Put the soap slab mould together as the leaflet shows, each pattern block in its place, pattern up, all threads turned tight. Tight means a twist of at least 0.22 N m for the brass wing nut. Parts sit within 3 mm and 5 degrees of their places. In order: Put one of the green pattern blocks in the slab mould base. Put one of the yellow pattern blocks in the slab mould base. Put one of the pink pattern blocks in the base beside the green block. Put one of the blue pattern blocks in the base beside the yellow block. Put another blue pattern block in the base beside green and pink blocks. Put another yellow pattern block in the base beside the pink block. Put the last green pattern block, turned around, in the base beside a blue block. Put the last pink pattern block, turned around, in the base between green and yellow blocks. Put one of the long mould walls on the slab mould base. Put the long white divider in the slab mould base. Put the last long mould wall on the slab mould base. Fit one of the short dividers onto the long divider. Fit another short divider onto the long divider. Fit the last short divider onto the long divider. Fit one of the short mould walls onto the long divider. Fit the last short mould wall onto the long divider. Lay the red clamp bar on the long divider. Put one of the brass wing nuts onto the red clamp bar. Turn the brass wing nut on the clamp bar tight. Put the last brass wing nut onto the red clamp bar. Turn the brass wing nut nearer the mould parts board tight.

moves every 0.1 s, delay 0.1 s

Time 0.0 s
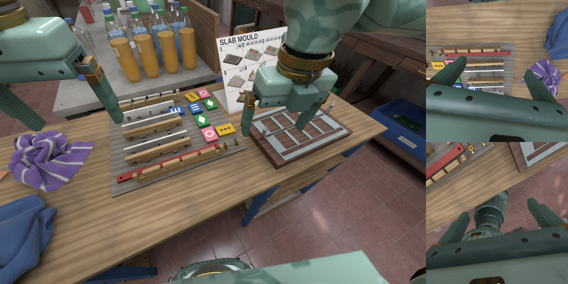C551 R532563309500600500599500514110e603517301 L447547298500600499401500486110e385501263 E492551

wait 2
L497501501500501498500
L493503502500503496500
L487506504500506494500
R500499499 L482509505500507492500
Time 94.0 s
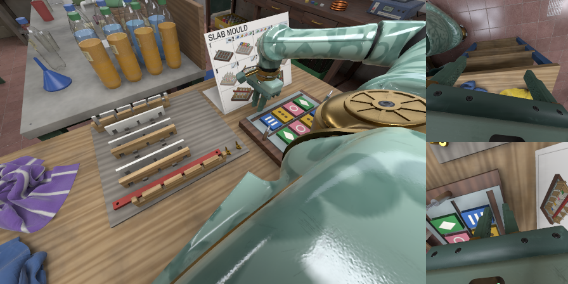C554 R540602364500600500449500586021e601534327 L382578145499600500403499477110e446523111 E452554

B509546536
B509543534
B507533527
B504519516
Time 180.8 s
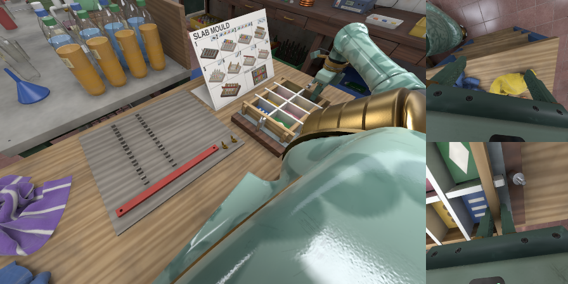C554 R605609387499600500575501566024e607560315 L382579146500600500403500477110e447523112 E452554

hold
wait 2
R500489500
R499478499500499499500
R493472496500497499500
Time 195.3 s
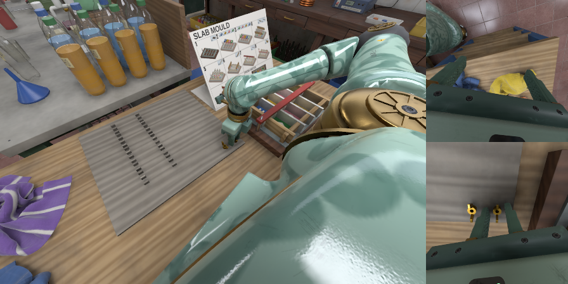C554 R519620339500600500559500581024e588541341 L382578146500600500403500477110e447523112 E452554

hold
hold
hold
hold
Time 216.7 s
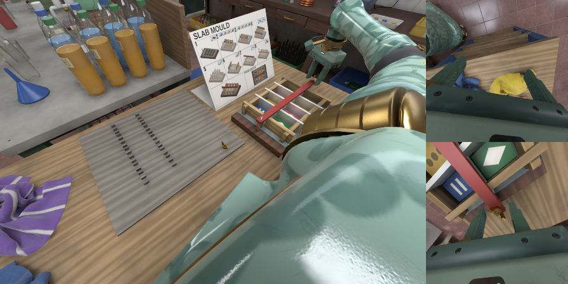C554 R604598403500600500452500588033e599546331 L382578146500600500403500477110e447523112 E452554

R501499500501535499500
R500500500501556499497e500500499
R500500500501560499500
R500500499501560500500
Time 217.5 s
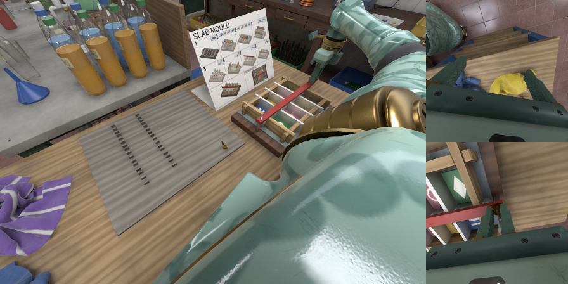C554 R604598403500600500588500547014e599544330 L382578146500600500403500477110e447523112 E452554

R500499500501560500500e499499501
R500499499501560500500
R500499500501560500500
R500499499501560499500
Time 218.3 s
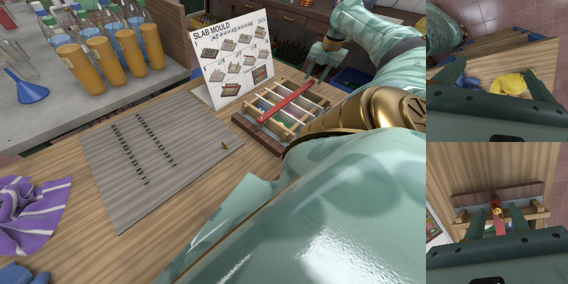C554 R604598402500600500584499445044e599542331 L382578145500600500403500477110e447523112 E452554

R500500500499440501500e499503500
R500500500499440500500
R500500500499440500500
R500500499499440501500e500504498
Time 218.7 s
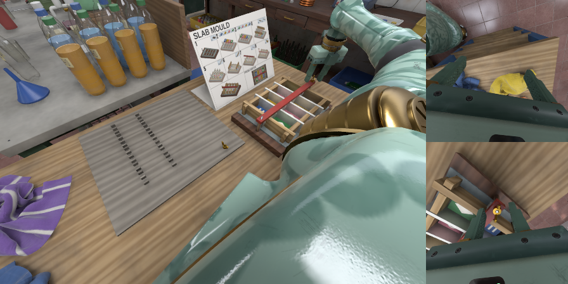C554 R604598403501600500595500531044e599543331 L382578145500600500403500477110e447523112 E452554

R500499499499440501500
R501500500499440501500
R501500500499440500500e499503500
R500500500499440500500
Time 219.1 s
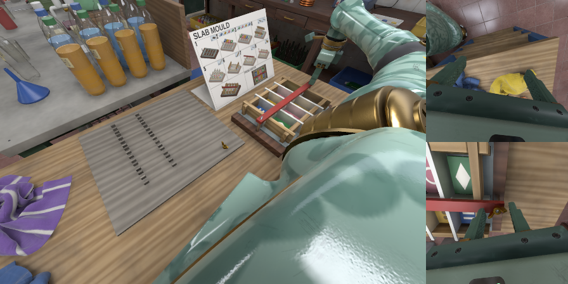C554 R604598403500600500535500594044e599545331 L382578146500600500403500477110e447523112 E452554

R500500500499440501500
R500499500499441501500e499504499
R500499500500445500500
R500500500500465500500
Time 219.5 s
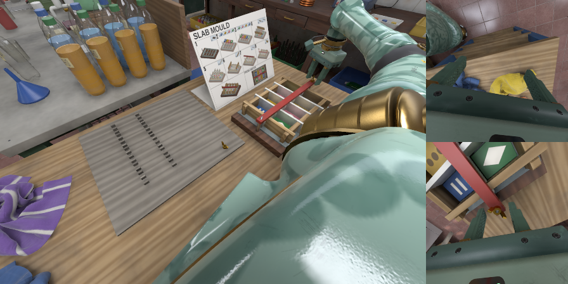C554 R604598403500600500451500587044e599546330 L382578146500600500403500477110e447523112 E452554

R500500500500487500500
hold
hold
R500499500500525500471
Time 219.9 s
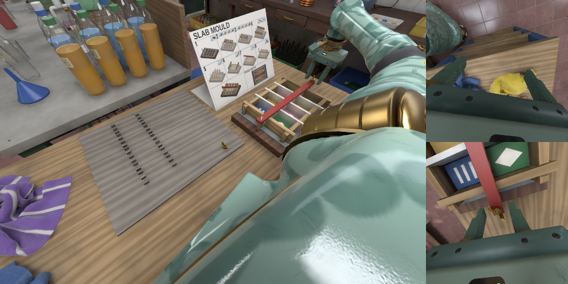C554 R604598403500600500441500581044e599546330 L382578146500600500403500477110e447523112 E452554

R500499500501550500500e500499500
R500500500501560499500
R500500500501560499500
R501500500501560500500e500499500
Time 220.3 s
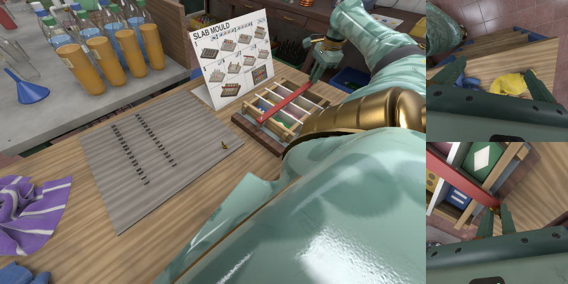C554 R604598403501600500518500598015e599545331 L382579146500600500403500477110e447523112 E452554

R500500500501560500497
R500500499501560500509
R500500499501560499500
R500500499501560499500e500500501
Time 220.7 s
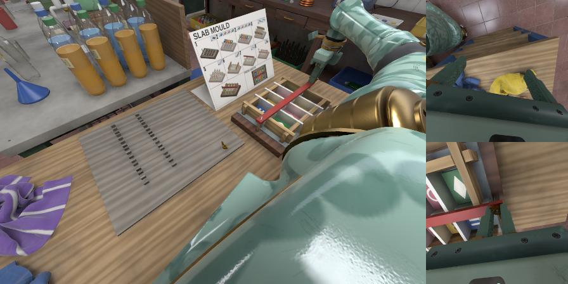C554 R604598403500600500588500547015e599544330 L382579146500600500403500477110e447523112 E452554

R500499500501560500500
R500499500501560500500
R500499500501560500500
R500500500501560500500
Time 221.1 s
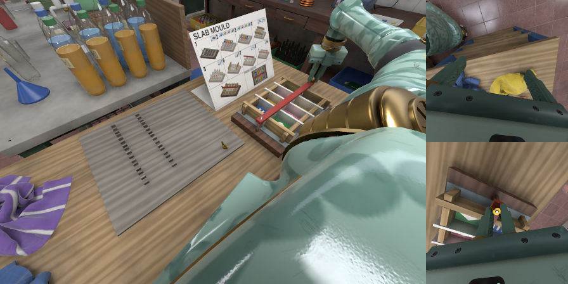C554 R604598403500600500592500461014e599543331 L382579146500600500403500477110e447523112 E452554

R500500500501552500529
R500499499500510500500e500502498
R500499499500465500500
R500500500499444500500
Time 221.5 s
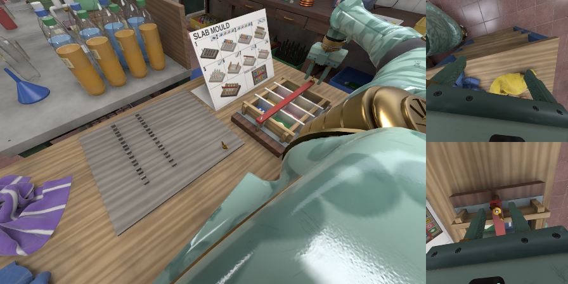C554 R604598403500600500584500445044e600543330 L382579146500600500403500477110e447523112 E452554

R500500500499440500500e499503500
R500500500499440500500
R500500500499440501500
R501499500499440501500e498505501
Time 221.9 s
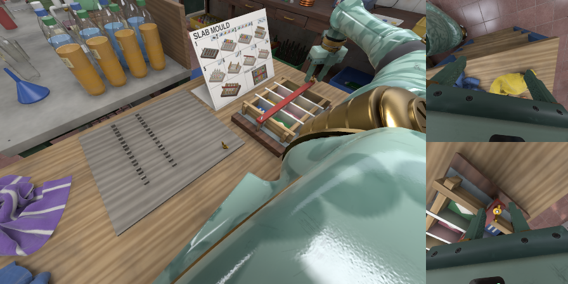C554 R604598403500600500595500531044e599543330 L382578146500600500403500477110e447523112 E452554

R501499500499440500500
R500500500499440500500
R500500499499440500500
R500500499499440501500
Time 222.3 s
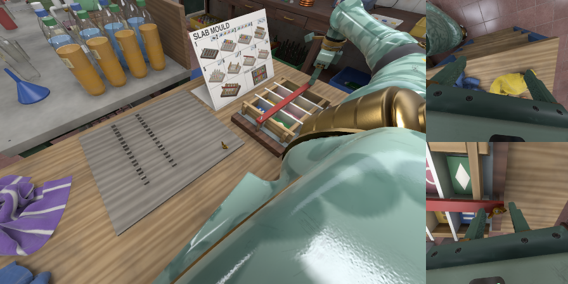C554 R604598403500600500535500594044e599545331 L382579146500600500403500477110e447523112 E452554

R500500500499441501500e499504499
R500500500499441500500
R500500500499444500500
R500499500500465500500
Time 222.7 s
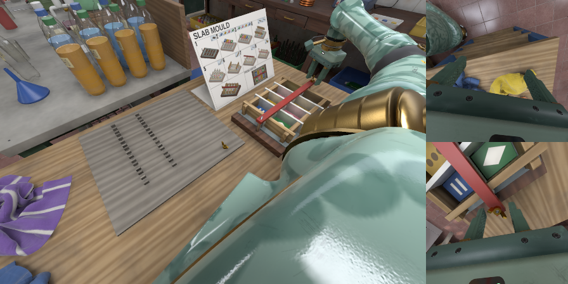C554 R604598402500600499450501587044e599546331 L382578146500600500403500477110e447523112 E452554

R500499500500487500500
R501500500500498500500
hold
R500500500500505500460
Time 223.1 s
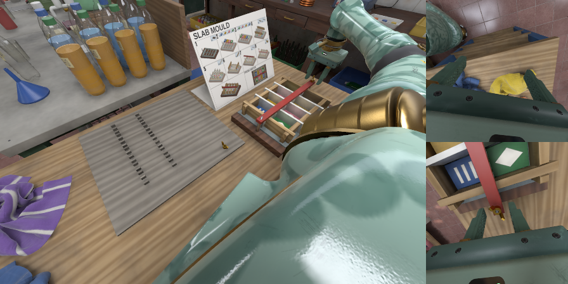C554 R604598403500600500441500581043e599546331 L382578145500600500403500477110e447523112 E452554

R500499499500524500460e499503500
R500499500501544500460
R500500500501554499493
R500500500501556499493
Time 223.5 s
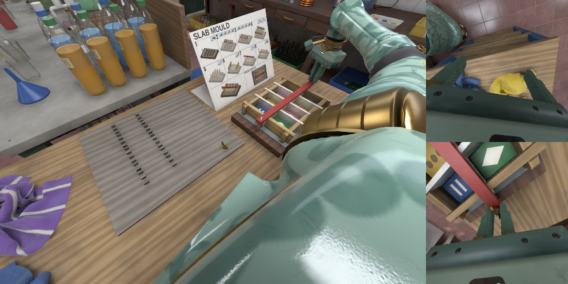C554 R604598403500600500492500600013e599546331 L382579146500600500403500477110e447523112 E452554

R500500500501556499493
R500500499501556500500e501500499
R501500499501556500500
R500500499501556499500
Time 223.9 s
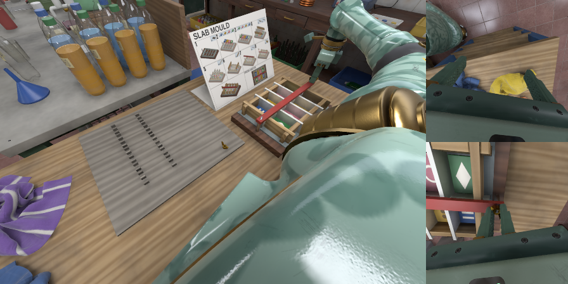C554 R604598403500600500569500573013e599545330 L382578146500600500403500477110e447523112 E452554

R500500499501556499500
R500500499501555500500e500501501
R500500499501555500500
R500500499501556499500
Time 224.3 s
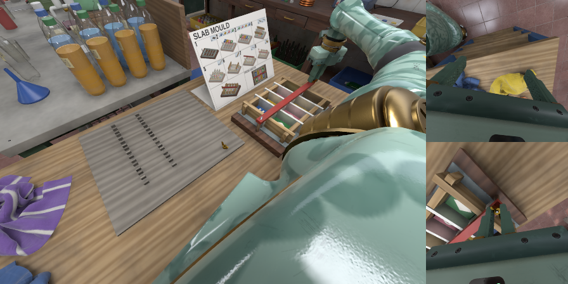C554 R604598403500600500600500498013e599544330 L382579146500600500403500477110e447523112 E452554

R500500499501553499500
R500500499501549500500
R500500499501543500500
R500500499500537500500e499501499
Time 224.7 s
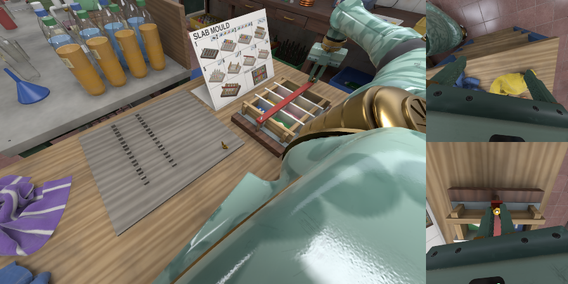C554 R604598403500600500573500432013e600542330 L382579146500600500403500477110e447523112 E452554

R500500499500529500500
R500500499500521500500
R500500499500512499500
hold
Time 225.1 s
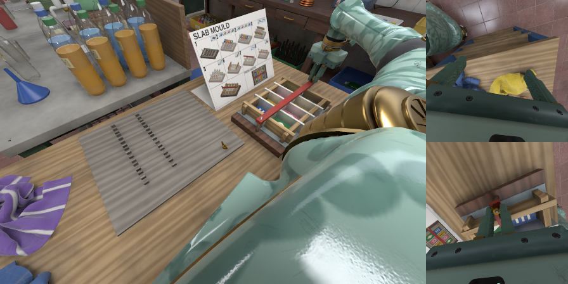C554 R604598403500600500548500412013e599543330 L382579146500600500403500477110e447523112 E452554

hold
R500500500500501500517
hold
hold
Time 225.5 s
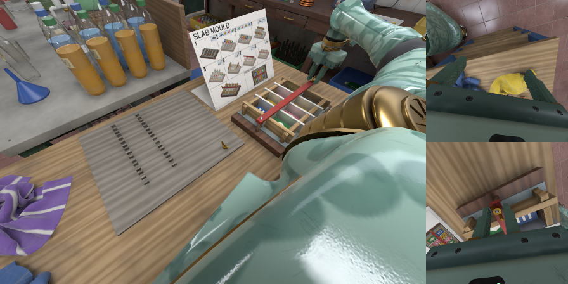C554 R604599403500600500547500412030e599543331 L382579146500600500403500477110e447523112 E452554

hold
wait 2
R500489499
R499478499
R496475497500498500500
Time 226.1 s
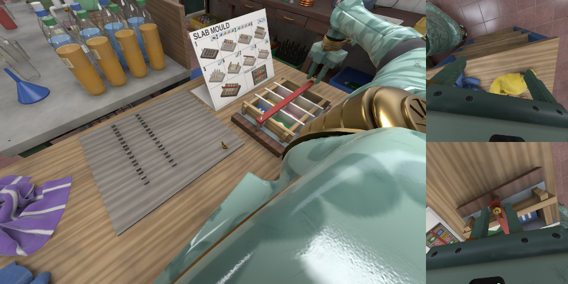C554 R604595403500600500547500412030e600542330 L382579146500600500403500477110e447523112 E452554

R491478493500495500500
R480483485499489500500
R468487477499483500500e512509484
R458492469499478501500
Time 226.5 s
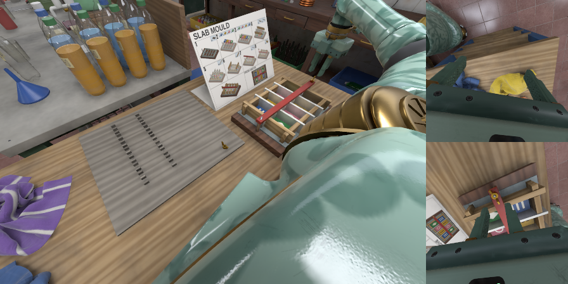C554 R598587398501600500557500418030e604544326 L382579146500600500403500477110e447523112 E452554

R452496464499474501500
R449498462499473501500e511504483
R448500461499472501500e506504490
R447501461498472501500e503503495
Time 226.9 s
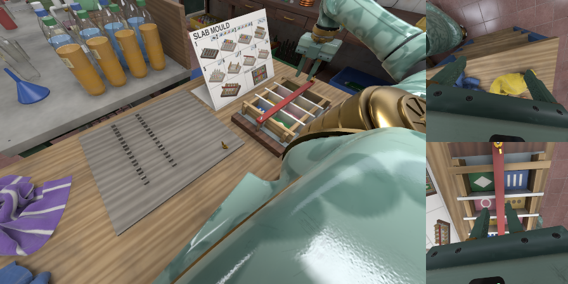C554 R577585383501600501584500445030e608546318 L382579146500600500403500477110e447523112 E452554

R447501461498472501500
R447501461498472501500e496500505
R447500461498472501500e494499510
R447500462499472501500e490495516
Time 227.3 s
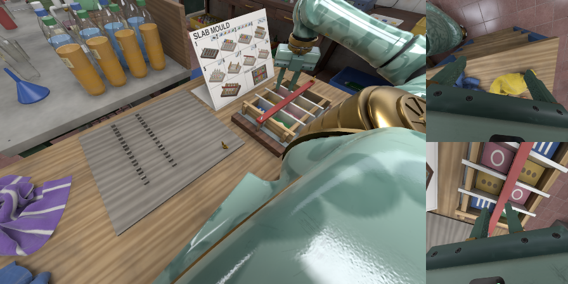C554 R555585366501600501599499484030e607546320 L382579146500600500403500477110e447523112 E452554

R446501463499472501500e484492522
R444501468498471501500e477489530
R444501473498472501500
R451506476499476501500
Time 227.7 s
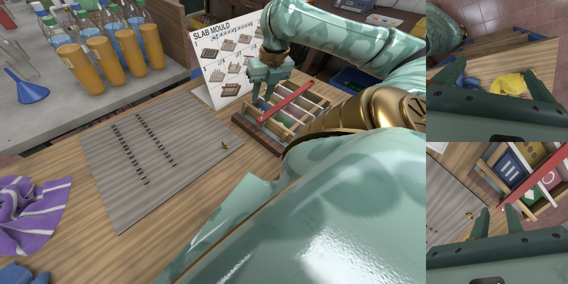C554 R532585351501600501597499526030e598541332 L382578146500600500403500477110e447523112 E452554

R459511476499480501500
R469517474499484501500
R476522473499486501500
R482530473499488501500
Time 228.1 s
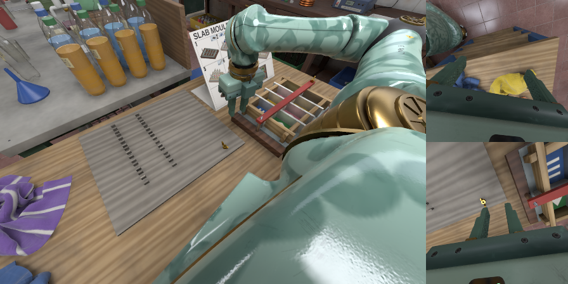C554 R517590341501600501586499551030e587537341 L382579146500600500403500477110e447523112 E452554

R485537476499490501500
R490535484499493501500
R494529491499496501500
R498520496
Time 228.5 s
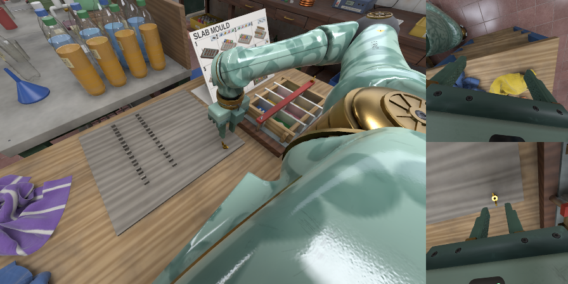C554 R511604333501600500579499562030e580538346 L382579146500600500403500477110e447523112 E452554

R499512498e496500502
R500506499e498498501
R500503500
hold
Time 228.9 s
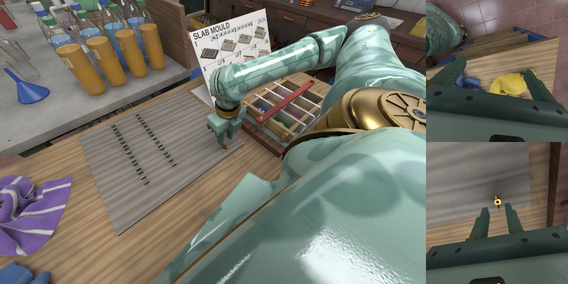C554 R511609332500600500578500562030e579538346 L382578146500600500403500477110e447523112 E452554

hold
R500500500
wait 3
R501510500501499500500
R502520500
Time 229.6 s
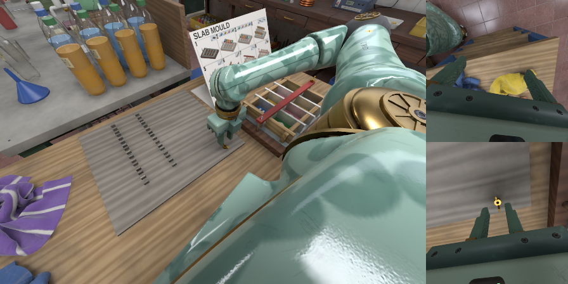C554 R510610332500600500578500562030e579538346 L382578146500600500403500477110e447523112 E452554

R502523500500499500500
R501520500
R500512500
hold
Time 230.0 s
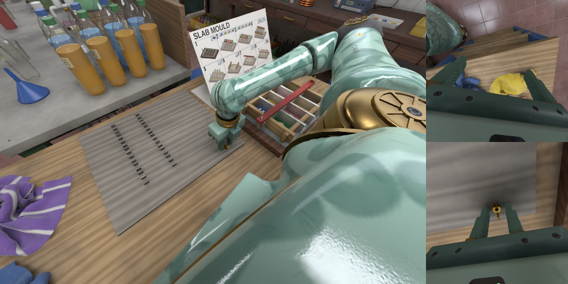C554 R511619332501600500578500563030e577540347 L382578146500600500403500477110e447523112 E452554

hold
R500499500500500500470
hold
hold
